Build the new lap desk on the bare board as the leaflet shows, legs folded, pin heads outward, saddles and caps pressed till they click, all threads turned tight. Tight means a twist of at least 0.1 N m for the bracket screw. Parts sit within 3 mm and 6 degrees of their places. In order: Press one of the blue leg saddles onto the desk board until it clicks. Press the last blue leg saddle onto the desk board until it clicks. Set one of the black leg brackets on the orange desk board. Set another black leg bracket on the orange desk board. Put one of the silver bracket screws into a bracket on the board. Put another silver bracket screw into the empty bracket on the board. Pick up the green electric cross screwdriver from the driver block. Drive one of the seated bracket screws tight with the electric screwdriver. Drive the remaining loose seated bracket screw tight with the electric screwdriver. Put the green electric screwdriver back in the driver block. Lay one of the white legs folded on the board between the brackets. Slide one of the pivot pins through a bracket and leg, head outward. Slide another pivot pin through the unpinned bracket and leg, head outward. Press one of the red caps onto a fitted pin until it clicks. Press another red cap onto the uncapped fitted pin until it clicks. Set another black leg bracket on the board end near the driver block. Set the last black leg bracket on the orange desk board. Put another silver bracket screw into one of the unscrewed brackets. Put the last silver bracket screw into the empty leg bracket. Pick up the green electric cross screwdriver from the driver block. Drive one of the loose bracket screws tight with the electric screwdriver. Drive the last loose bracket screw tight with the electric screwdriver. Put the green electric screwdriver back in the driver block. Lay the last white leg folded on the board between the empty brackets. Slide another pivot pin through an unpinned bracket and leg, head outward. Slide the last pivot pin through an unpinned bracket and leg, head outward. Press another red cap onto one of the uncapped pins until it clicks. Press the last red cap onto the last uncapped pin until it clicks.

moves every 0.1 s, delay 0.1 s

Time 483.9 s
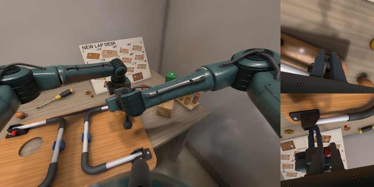C540 R474586343459557571413500450014e568535311 L472609367487597523587500549012e420544308 E500540

hold
L499501499499500501500
L499501500
hold
hold
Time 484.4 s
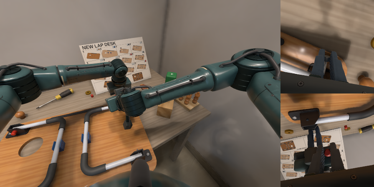C540 R474586343459557571413500450014e568535311 L472609366487597522587501549012e420544308 E500540

R497507485
R494514471 L499501500500501500500
R491519464499501499500 L500501501500504500500
R488519467496503498500 L501501502500507501500
R481520475492506497500 L502501503501509501500
